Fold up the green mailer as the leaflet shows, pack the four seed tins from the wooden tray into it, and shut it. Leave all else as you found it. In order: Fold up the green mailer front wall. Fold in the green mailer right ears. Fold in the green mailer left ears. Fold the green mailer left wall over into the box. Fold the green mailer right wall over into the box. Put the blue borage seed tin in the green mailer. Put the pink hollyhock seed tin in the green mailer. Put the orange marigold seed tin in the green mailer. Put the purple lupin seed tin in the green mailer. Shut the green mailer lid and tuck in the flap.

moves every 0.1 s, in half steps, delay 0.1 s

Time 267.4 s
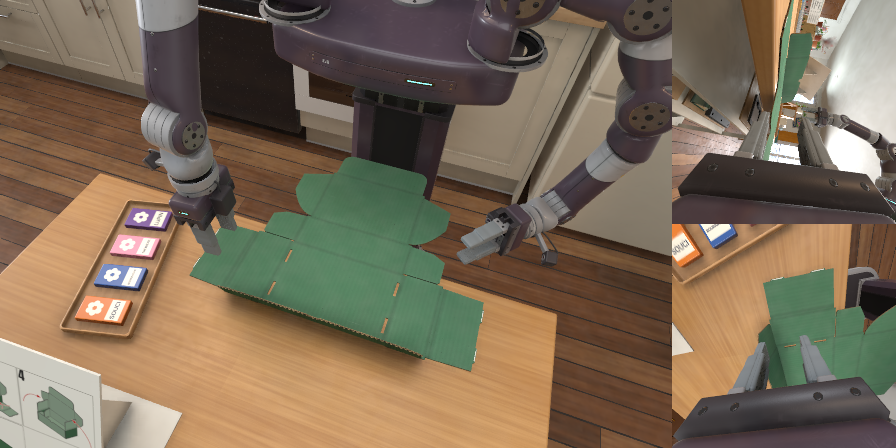C551 R450653369509600496535500594044e455533400 L561682379409501459499400499041e622615399

R411476572498500492500 L440514488
R413476572498500492500 L445504481
R422478566498500492500 L453500481
R450486544 L469500490
R478494521 L489500496
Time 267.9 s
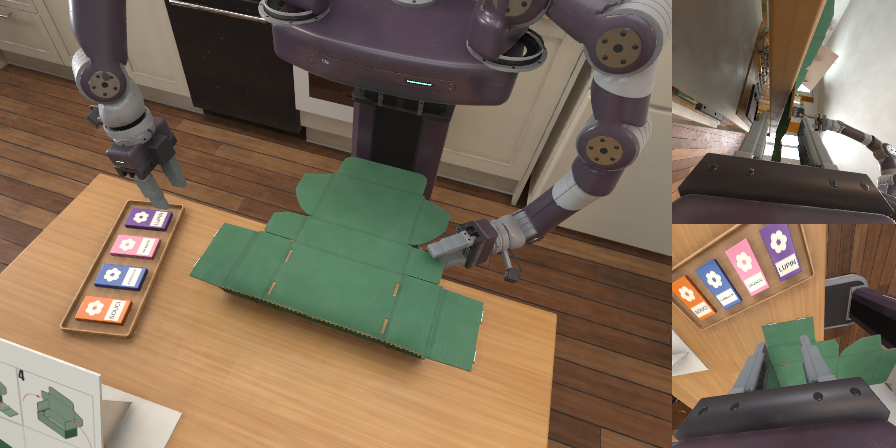C551 R429647385516598494535500594044e443530413 L548685376407500463500400500041e612618389

hold
R500498502 L502498500
hold
hold
L498500502500500500460
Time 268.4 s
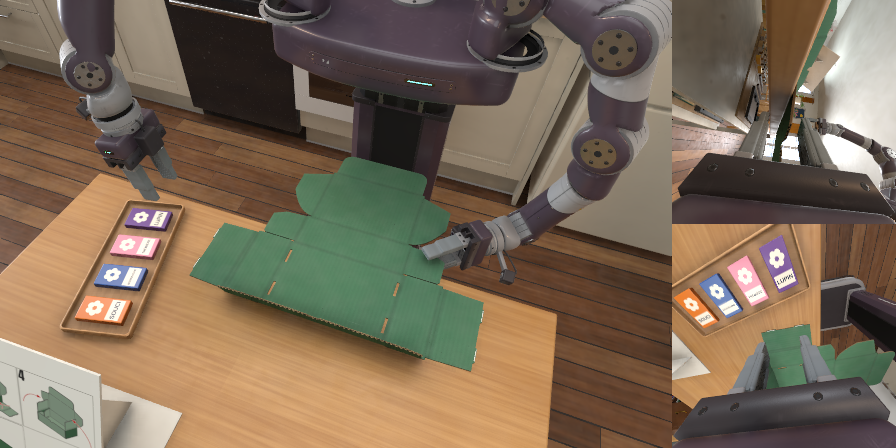C551 R426646387516599494535500594044e441529414 L546685376407500463500400500041e611618388

hold
hold
hold
hold
hold
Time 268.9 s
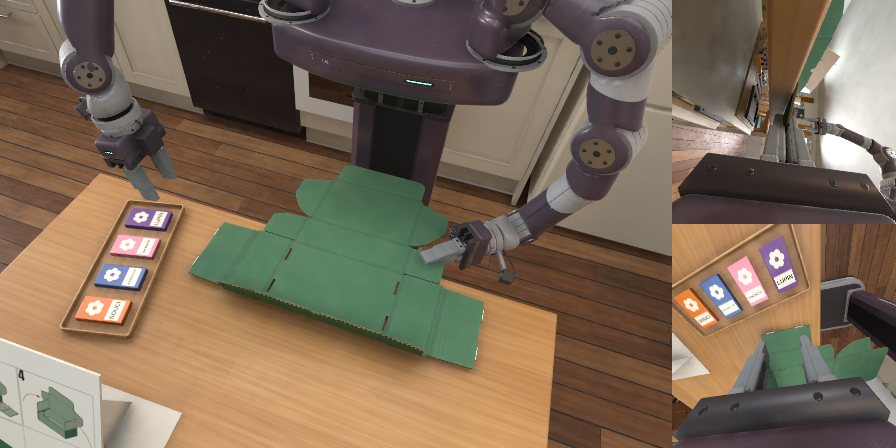C551 R426647387516599494535500594044e441529414 L546685376407500463500400500007e611618388

L502498500507500496500
L502492500515500493500
L500486500528500490500
L498480498540500487500
L497476495553500480500
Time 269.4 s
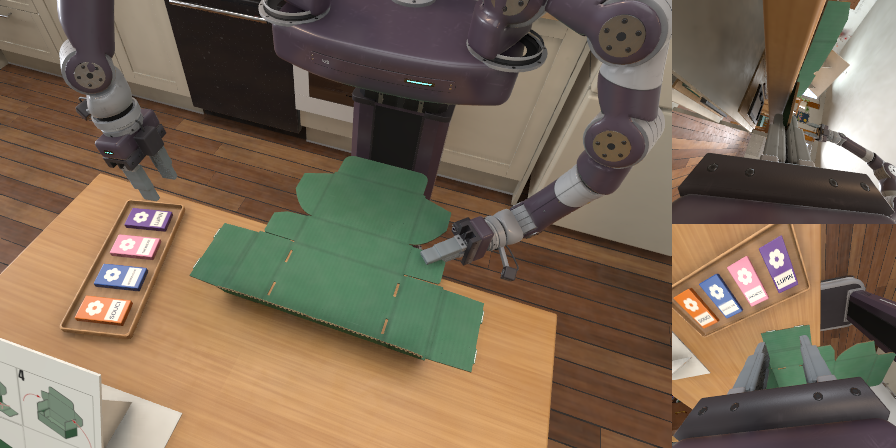C551 R426647387516599494535500594044e441529414 L546683375408512463494402484007e613612386

L496472493562502476500
L496470489569502477500
L493474485571500477500
L490478482570502475500
L489480480568502475500
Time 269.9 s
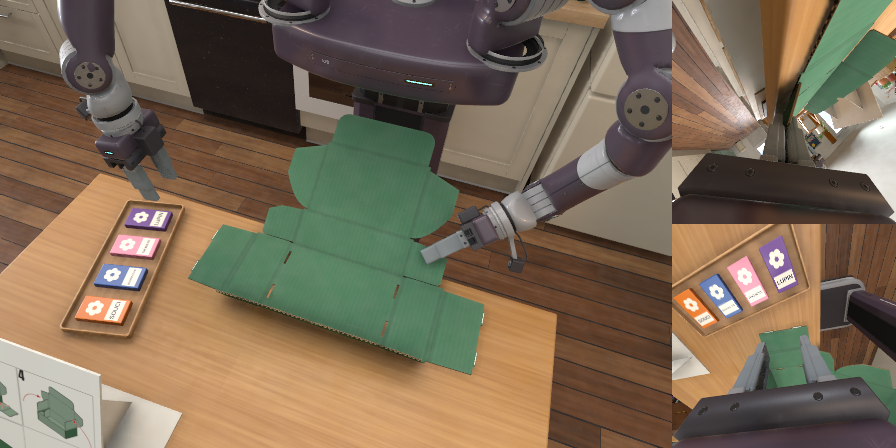C551 R426647387516599494535500594044e441529414 L545676372415549482475431432007e606584368

L491482477568500475500
L491486475569500477500
L488492474569500477500
L488496474568500475500
L490500473568500475500
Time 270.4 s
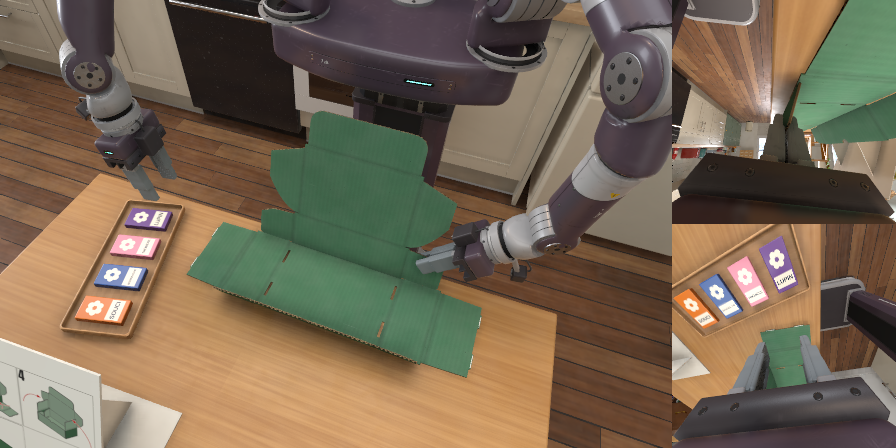C551 R426647388516599494535500594044e441529414 L542673365428566521465492407007e586566352

L490504473568496475500
L491508477567482467500
L492510483563470460500
L493512487560462454500
L492512490556462449500
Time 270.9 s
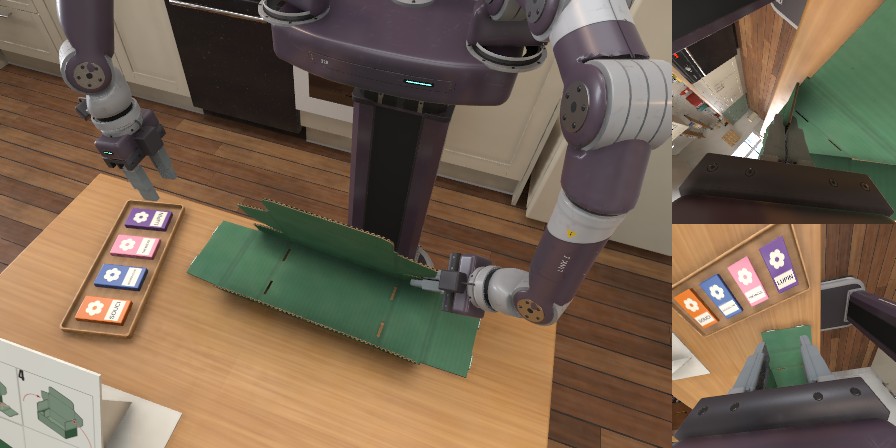C551 R426647387516599494535500594044e441529414 L540674358442562553486557419007e574570345

L492512491547468451500
L492510493536478457500
L495508497523488475500
L498508498512494487500
L500506502500498498500
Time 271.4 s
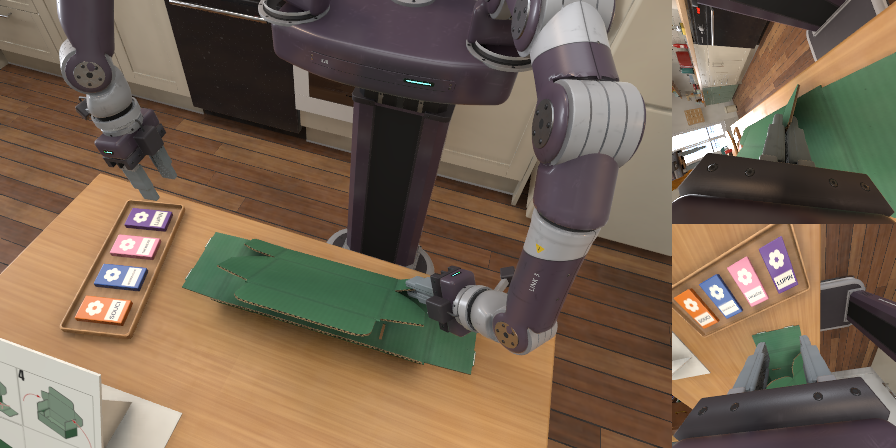C551 R426647388516599494535500594044e441529414 L538675356452560564524579443007e568576344

L503504505487500507500
L504498511471510527500
L508492517456520544500
L512490520447528548500
L512490520441532548500
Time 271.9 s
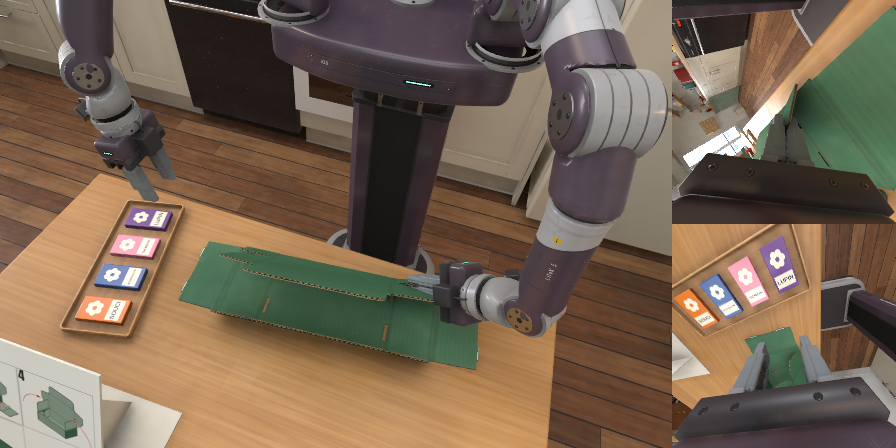C551 R426647387516599494535500594044e441529414 L539675358443563554499564424007e571572345

L511490522439528540500
L509490525437518532500
L510494528435510528500
L512496528436504524500
L511500524447502520500
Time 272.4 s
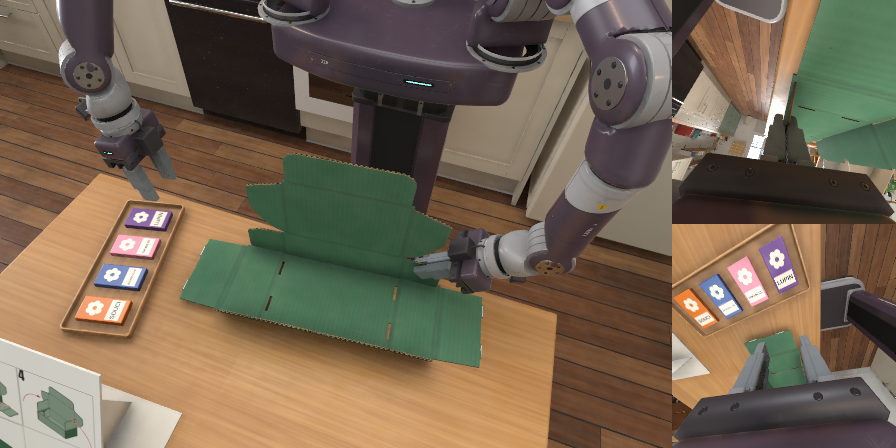C551 R426647387516599494535500594044e441529414 L541673364430567525471505404006e581565349

L508502519460502515500
L504500511477502507500
L501498504490500502500
hold
hold
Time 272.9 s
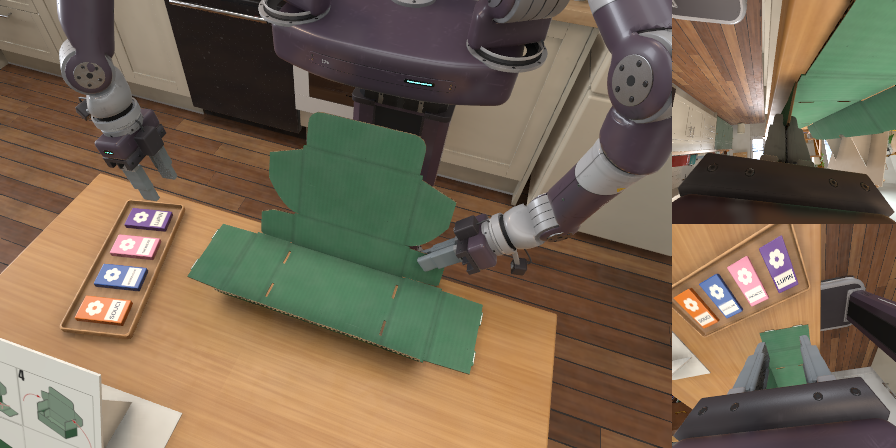C551 R426647387516599494535500594044e441529414 L543673367424565508471478407006e589567354

hold
hold
hold
L502500502
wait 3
R500498502500500500536 L500498502500500500540
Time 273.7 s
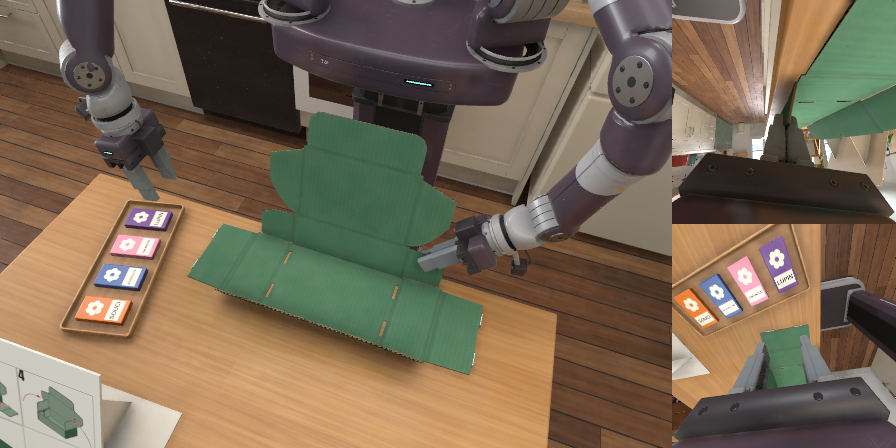C551 R426647387516599494535500594044e441529414 L543673367424565508471478407006e590567354

L500498502500500500540
L500500502500500500540
L500500502500500500533
hold
hold
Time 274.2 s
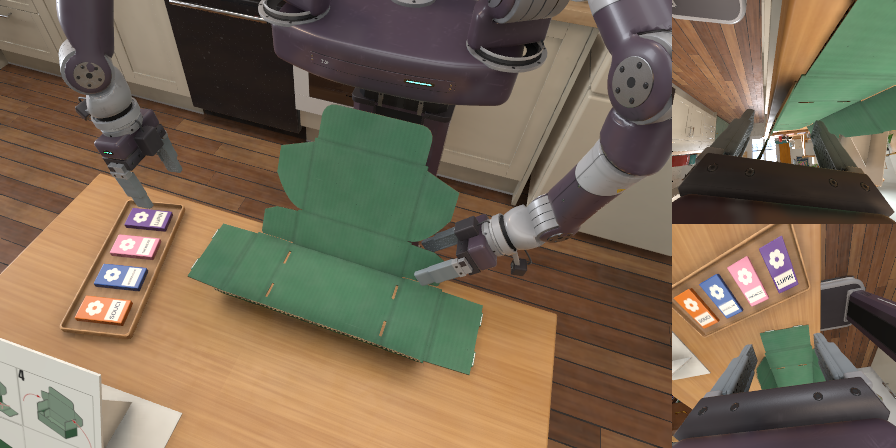C551 R426646387516599494535500594080e441529414 L543673367424564508471478407080e590567354

L516486501
L544462497
R520504496500498498500 L557452480490498492500
R553516482500494498500 L549462451475490477500
R574526472498492498500 L529478424461484463500
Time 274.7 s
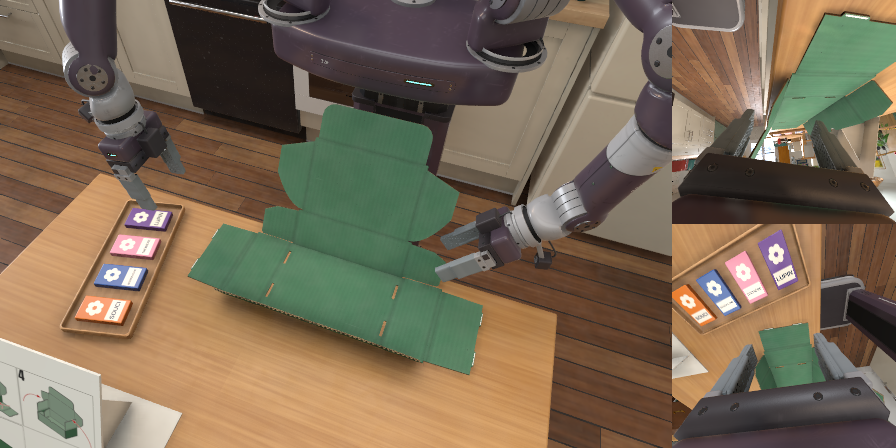C551 R429648386517598495534499594080e441530414 L552666363427568502472474408080e596559357

R577528469497492497500 L512492412454480457500
R579526469499492496500 L504496407451478453500
R579526469499492496500 L506494405448476450500
R582526470497492497500 L508492404448476448500
R582526470497492497500 L506490407448476450500
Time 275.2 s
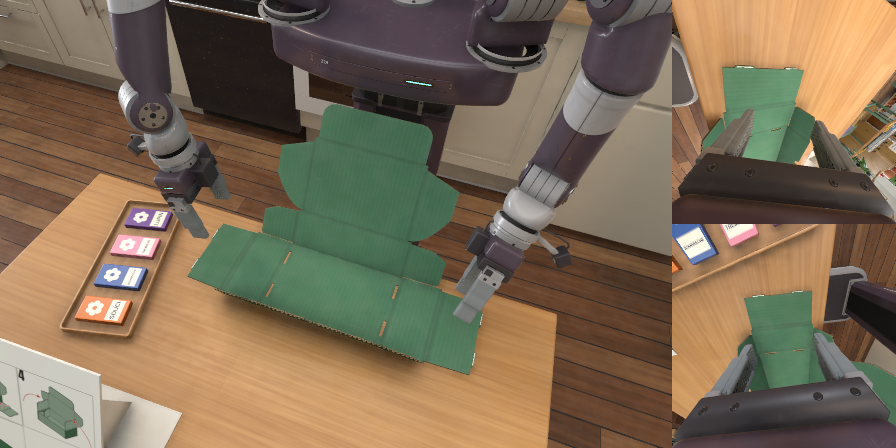C551 R453656377520598496525499597080e454536402 L555664335469582452471444422080e573548368

R581524468497492495500 L503488428475480458500
R581526468497492495500 L492490463521488475500
R581526466497490497500 L478488482555492488500
R581526468499492496500 L468484486566494492500
R577528469497492495500 L457478481561496491500
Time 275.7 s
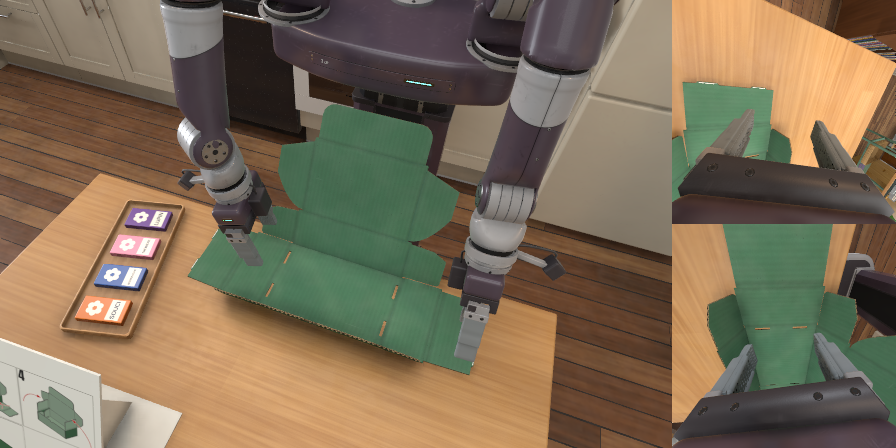C551 R473663368523597497518499598080e465542395 L553662324493593463468463413080e562544369

R573538470497492495500 L445472473553496491500
R555550478497494497500 L444478488544500505500
R528560490 L452492513536506535500
R512560497 L459500527531506559500
R506542499 L464500530527506566500
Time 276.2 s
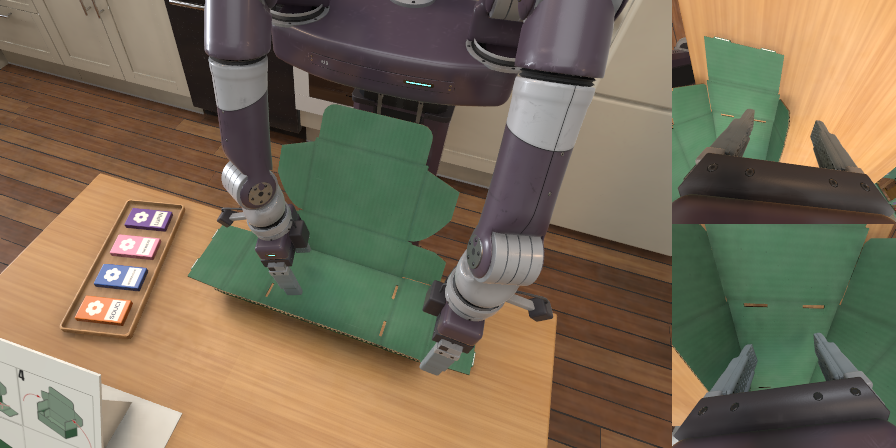C551 R487677363526597497513499599080e475554388 L540659322481598506467499405080e558545360

R502528502e497528488 L471498525521506559500
R498518500 L483496514512502538500
R498514500 L491498508506500517500
hold
hold
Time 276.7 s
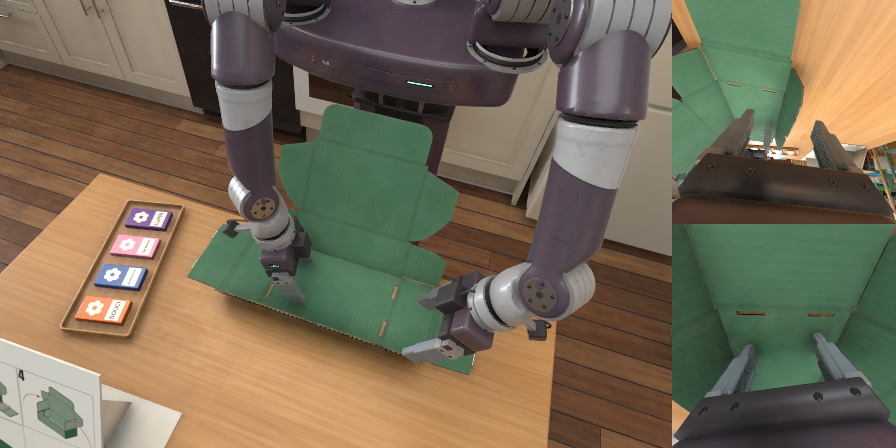C551 R488683362526597496513500599079e475561387 L534658327449584519465500406080e567553356

hold
R498506502
hold
L498502500
R501510504 L496510499
L496526499
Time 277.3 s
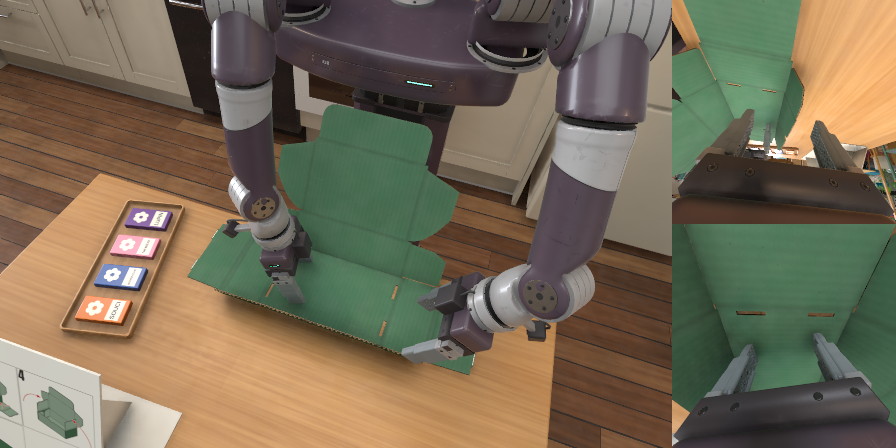C551 R488683362526597496513501599079e475562387 L534659326449584519465500406080e567554356

R501512504 L502552500
L508570498e502554473
L510574498e504556471
L513564514e508546488
L522534555e514512515
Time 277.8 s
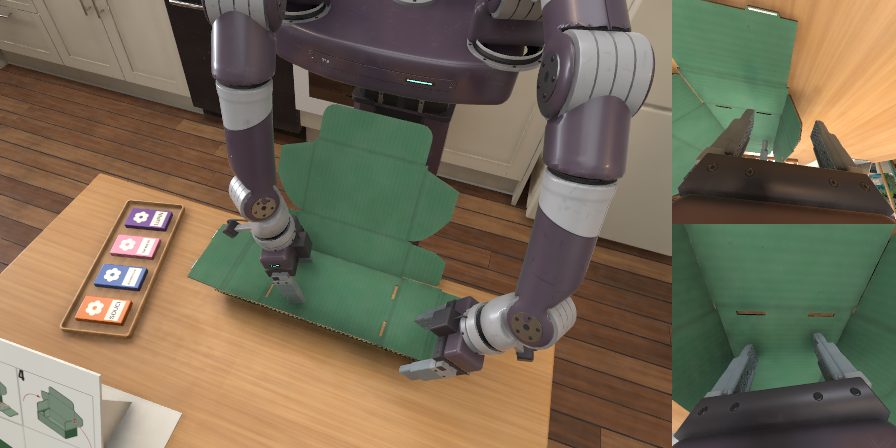C551 R488683362525597496513501599079e475561387 L536677327449584520465501406080e568569351

L518508584
L499500588
L468508581
L434504553
L413502535
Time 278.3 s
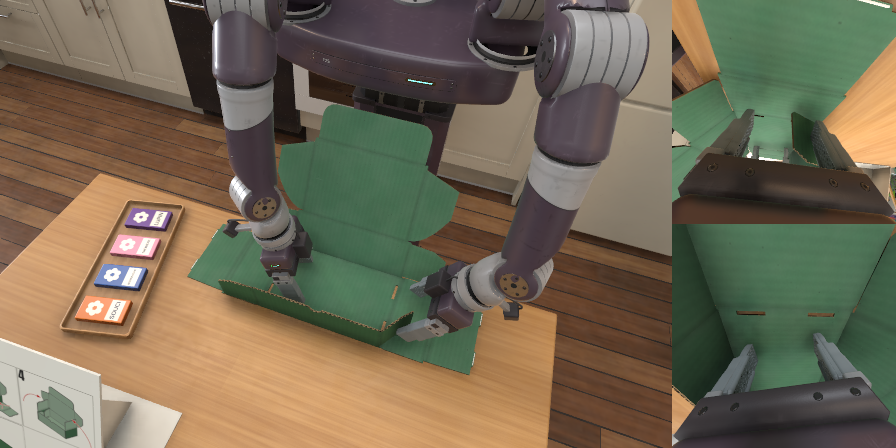C551 R488683362525597496513501599079e475562386 L534678345449584518466500406080e567564357

L407506522
L421508511500502502500
L454504504
L500498502
L557490508
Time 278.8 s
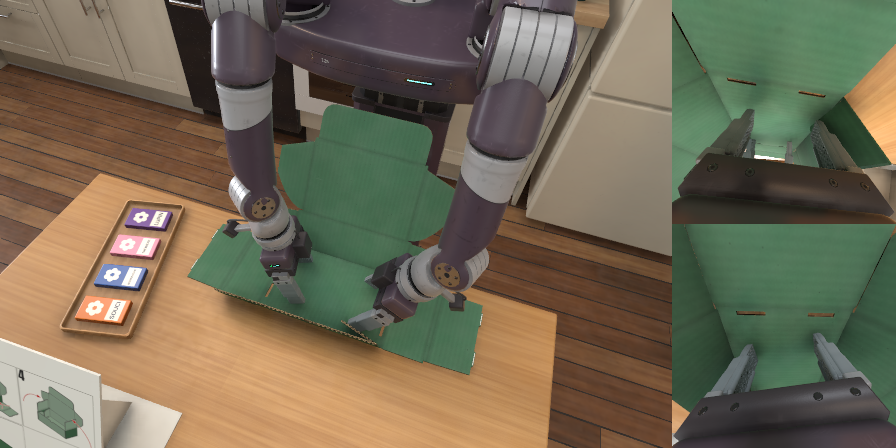C551 R488683362526597496513501599079e476562386 L517680349449584519465500406080e554566360

L596486508
L610492499
L615498492
Re500512502 L614500488e584498480
L606500508
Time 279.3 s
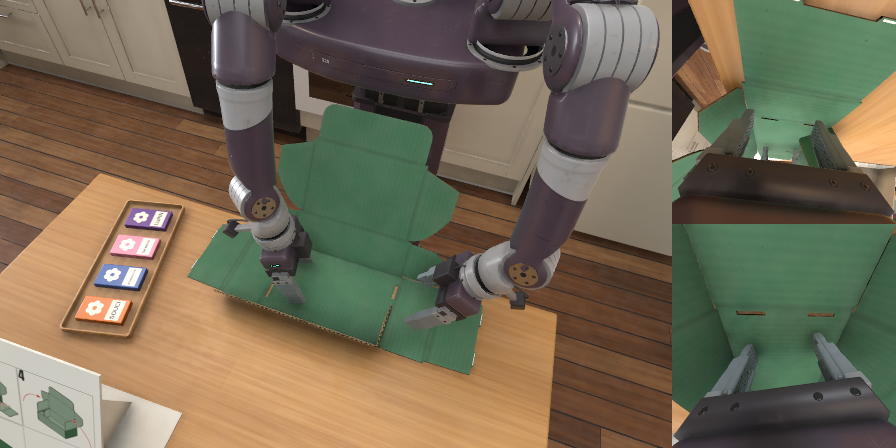C551 R488683362525597496513501599079e475562386 L543678349448583519465499406080e570563359

L583502562
L545500597e535488556
L486498579e486492558
L442498527
R501512504502500498500 L433498453
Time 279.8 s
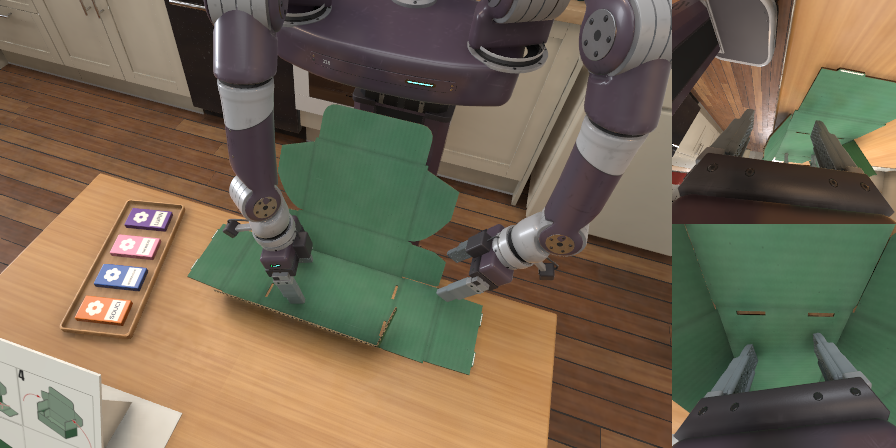C551 R488683362525597496513501599079e475562387 L553678363448584519465499406080e582562366

L439500409
L439500417
R503512503 L426506451
L417500493
L413500525
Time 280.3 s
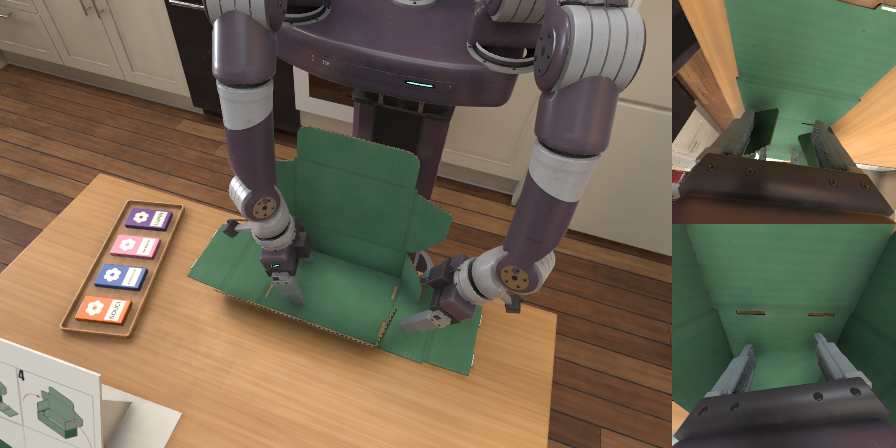C551 R488683362525597496513500599079e476562387 L533678348449584520464501407080e565565361

L416506545
L431510548
L462506531
L478502511497502497500
L461500500489512480500e449486521
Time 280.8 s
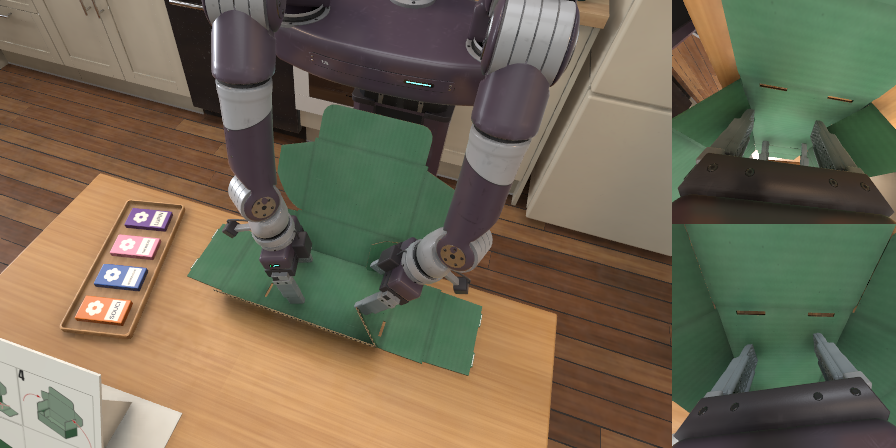C551 R488683362525597496513501599079e476562387 L519680357450584519464500407080e555565366

L438500497484520465500e413478525
L432500496481522461500
L442504496483518469500
L469514497490510484500
L491522498
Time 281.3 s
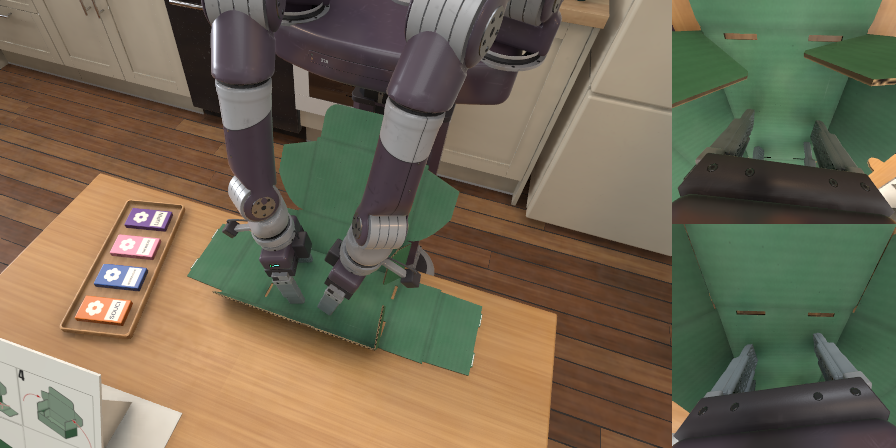C551 R488683362526597496513501599079e476562387 L504681356478597513449500414080e535561371

L502520500
L502514502
hold
L502510502
hold
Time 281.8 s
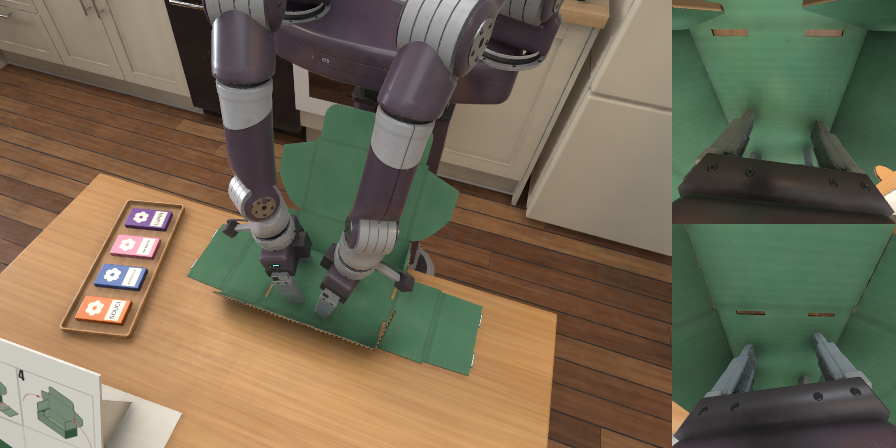C551 R488683362525597496513501599079e476562387 L504684356479597513449500414080e532564370

hold
R503468503 L500512502
R500426502 L498512502
R491404496499502496500
R476408493498504492500
R450430484499510486500
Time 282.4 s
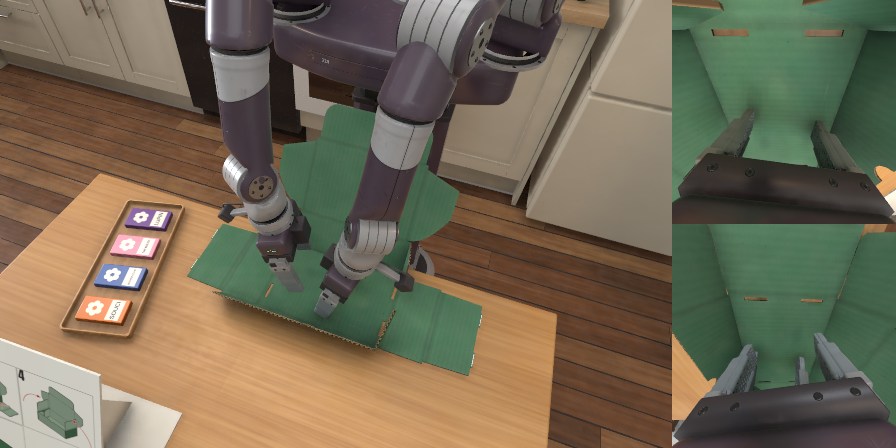C551 R487670362526596496514501599080e475550389 L504684356480597513449501414080e532564370

R427456475498516480500
R414472470495518475500
R411482468495518475500
R414484470495518477500
R423486474495516478500
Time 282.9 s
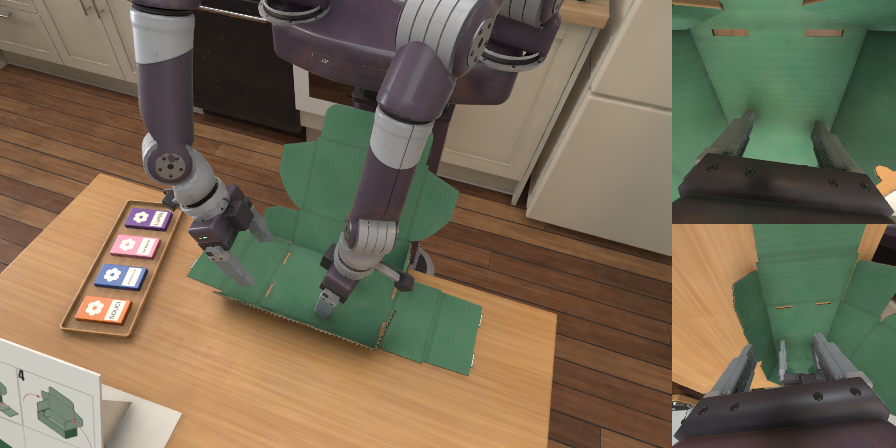C551 R466658355545588486529500596080e453548395 L504684356480597512449500414080e532564370

R450490484495510487500
R478496492497506495500
hold
hold
hold
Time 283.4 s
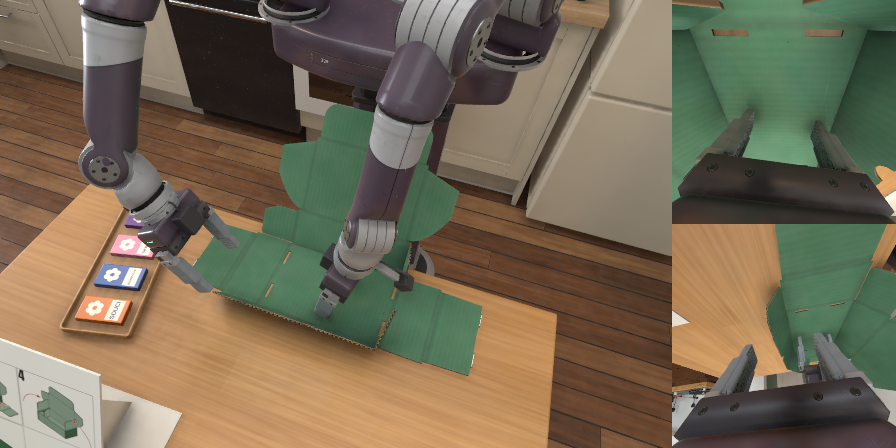C551 R456656352551584481535500594080e447551396 L504684356480597512449500414080e532564370

hold
hold
hold
R502500498
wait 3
R502512502
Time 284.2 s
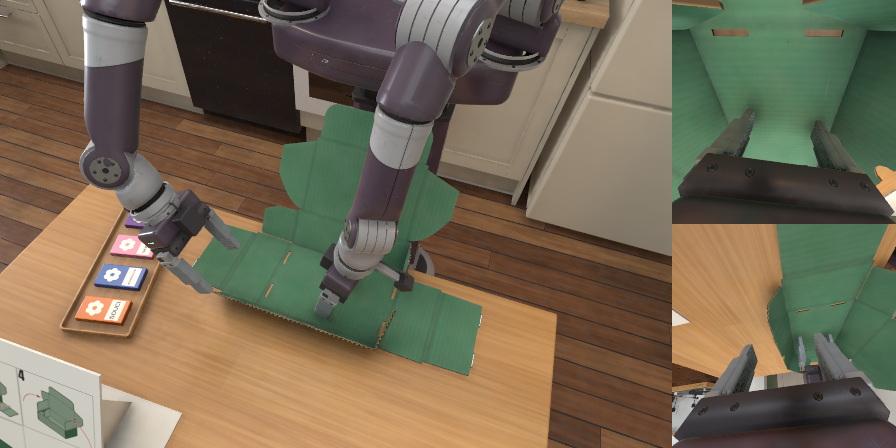C551 R456656351551584481535500594080e447551396 L504684356480597512449500414080e532564370

R503528503
R501550504
R495568503500500500500
R493574506
R497570513
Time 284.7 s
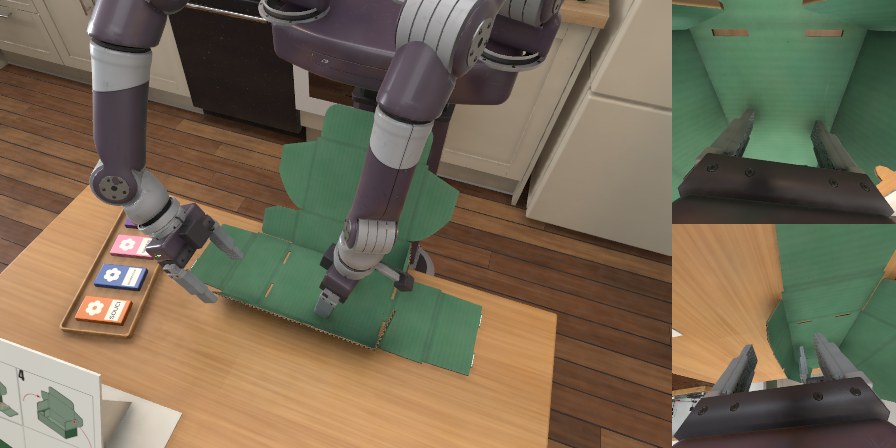C551 R456666352551584481535500594080e446560395 L504684356480597512449500414080e532564370

R514544548502500500500
R535514585504500499500
R554500578504502499500
R569504555508500498500
R585508512
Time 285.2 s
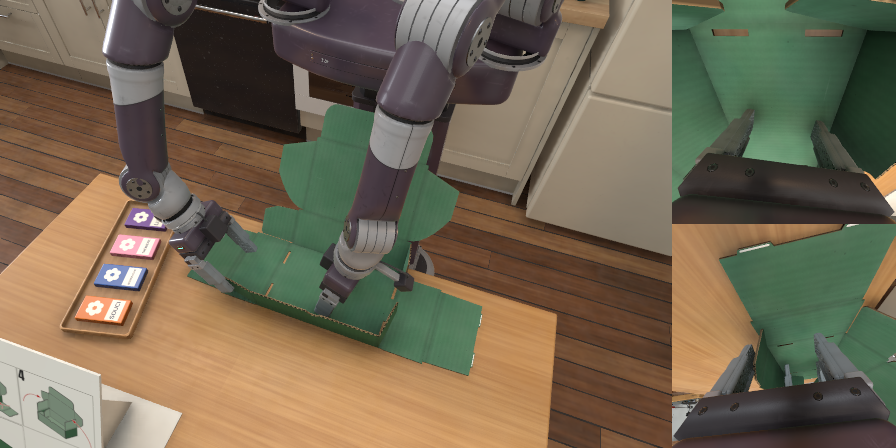C551 R464676367552584482536498593080e448563397 L504684356480597512449500414080e532564370

R588502481e556496465 Le503512505
R586506461
R574510455498498500500
R544508468
R510500492
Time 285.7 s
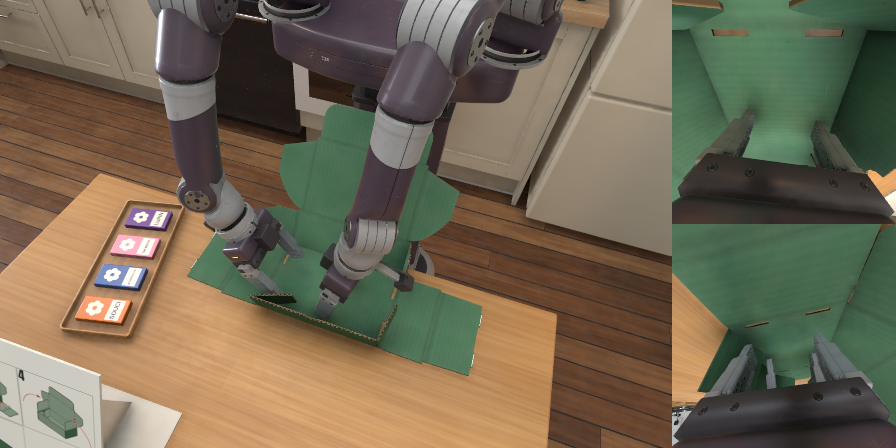C551 R484678360552584484535496594080e461564391 L504684356480597513449500414080e532564370

R472490531502500498500
R442486564503500497500
R422490574503500497500
R411496570503500497500
R407500569506500499500
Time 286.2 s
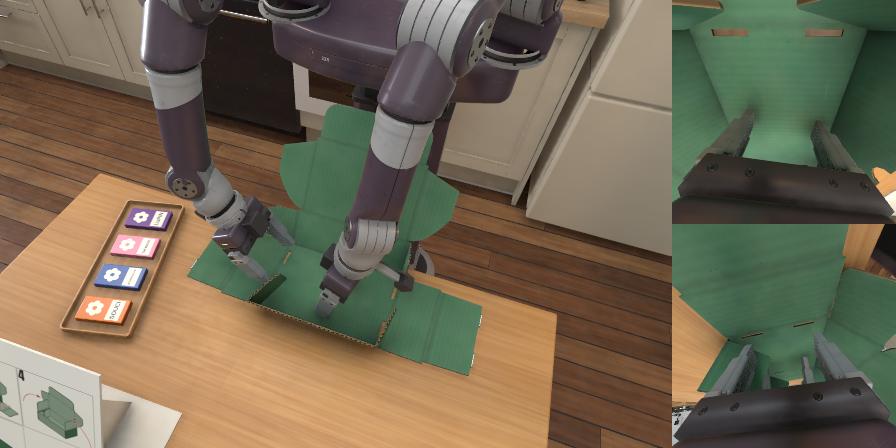C551 R475676370553583485535494594080e453562395 L504684356480597513449500414080e532564370

R414500574506500499500
R463500596506500499500
R517500609
R554498562504498501500
R563498497e548496486
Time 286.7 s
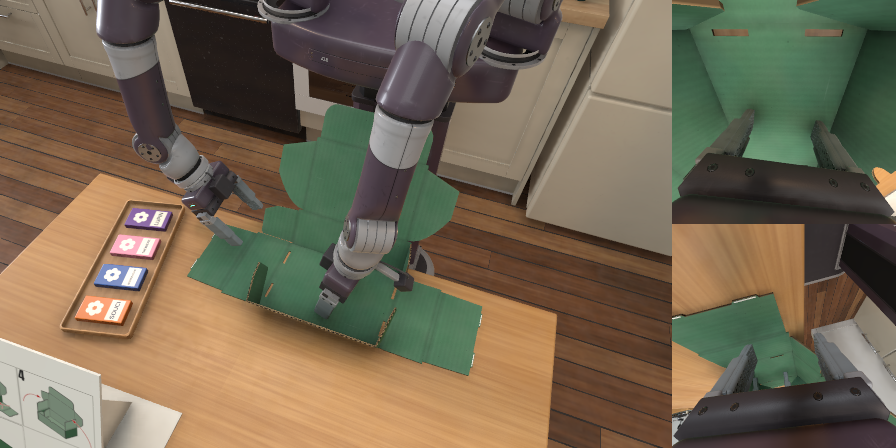C551 R461676393554583488535491593080e438561409 L504684356480597512449501414080e532564370

R529500436500500502500
R489500400
R488500398496500501500
R514500415492500502500
R552502440
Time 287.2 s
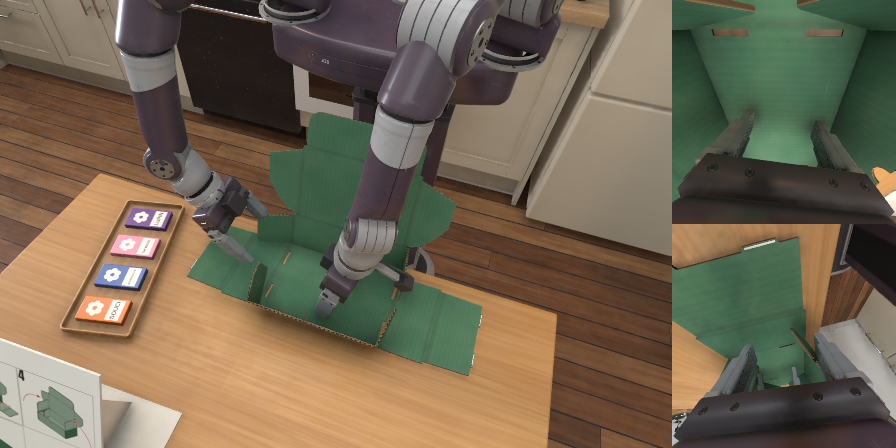C551 R467676378554584488535491593080e446562401 L504684356480597512449500414080e532564370

R577500459
R590504479
R586510490500502500500
R557508498502500498500
R515500503
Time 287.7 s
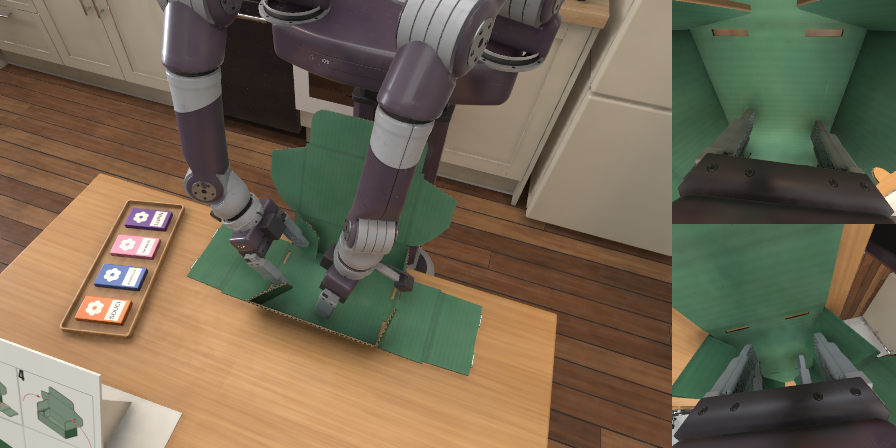C551 R486678367552584486535493593080e462563394 L504684356480597512449500414080e532564370

R457492507498500498500
R408486512500502500500
R387482516511508506500
R389484524529516510500
R407484524550528516500
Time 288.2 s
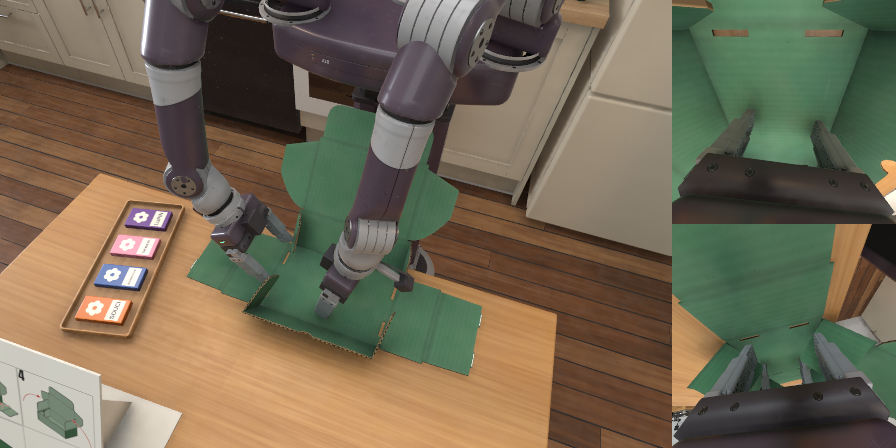C551 R473675370552585488537490593080e453561397 L504684356480597512449500414080e532564370

R425482522566538523500
R435486520565550527500
R439490519554562531500
R441496521538570535500
R445502520526574537500
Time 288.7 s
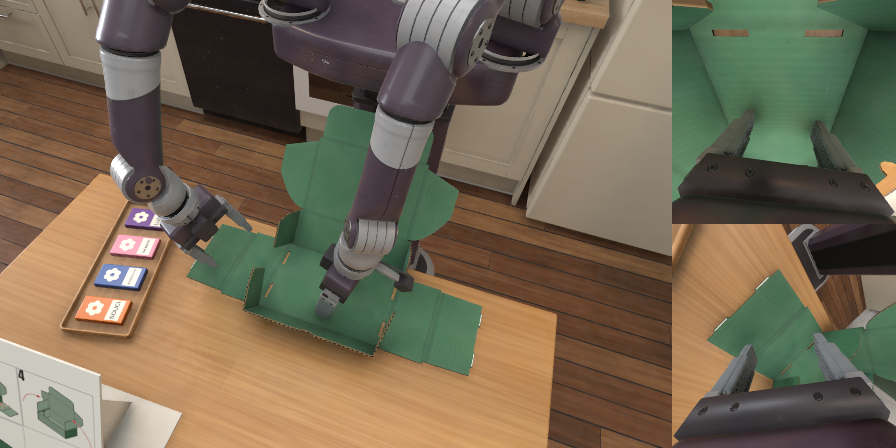C551 R453672375537592515573461556080e447557393 L504684356480597512449500414080e532564371

R447504520521576540500
R449502521519578541500
R451502521517574539500
R455502520514566536500
R468500513509544525500
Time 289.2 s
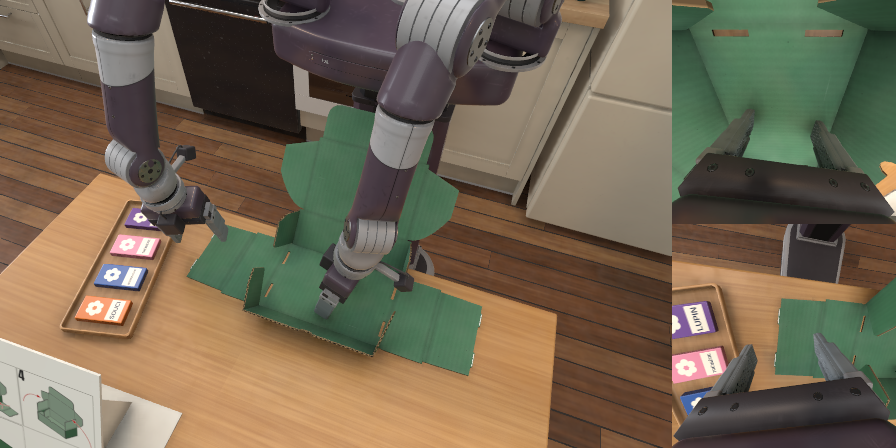C551 R439672381515598516598488485080e446553395 L504684356480597512449500414080e532564370

R485498507504520511500
hold
hold
R500500502500500502500
hold
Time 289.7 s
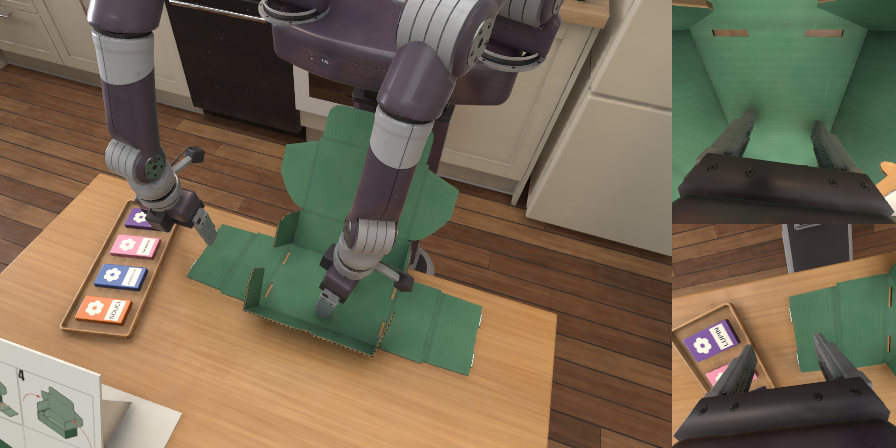C551 R435672382507598518594499465080e446553396 L504684356480597512449500414080e532564370

hold
R489510506495500505460
R480522511490500508460
R484530510491500506460
R491534506495500505500
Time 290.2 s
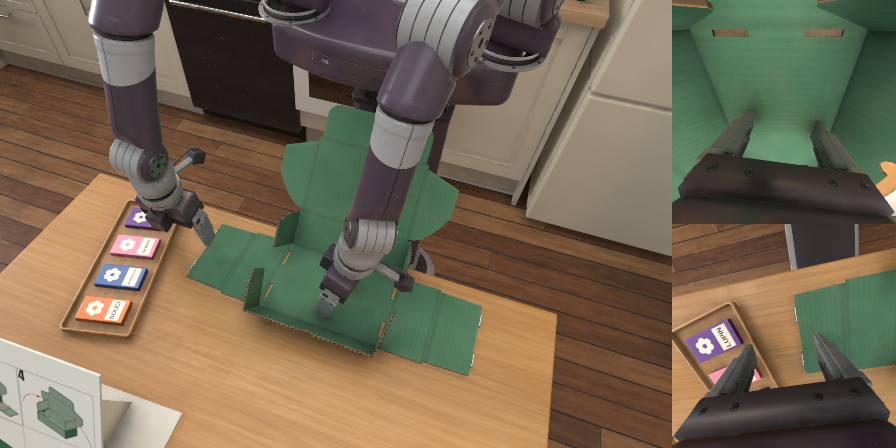C551 R432676384503599513594502465080e444555397 L504684356480597512449500414080e532564370

R497532503
R500526502498500500460
R503524503500498500483
R505530505
R505532505501500496500
